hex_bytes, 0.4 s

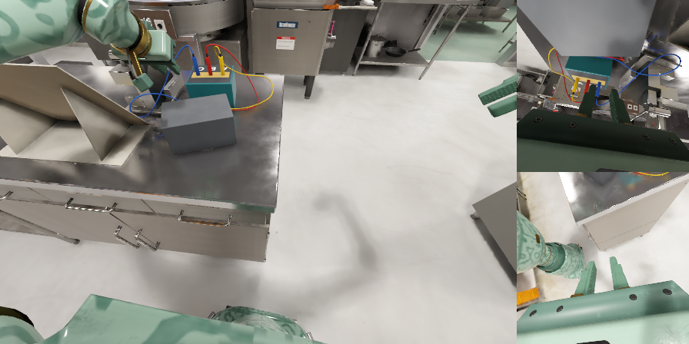R 374 162 266, -58 80 17, 29 0 96, 26. L -232 216 508, 6 72 69, -100 1 7, 26. Base. Camera 427, 0 79 61, 100 0 0

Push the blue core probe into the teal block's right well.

800800800800800800C479FA8406D28A98C68CFC44800800800
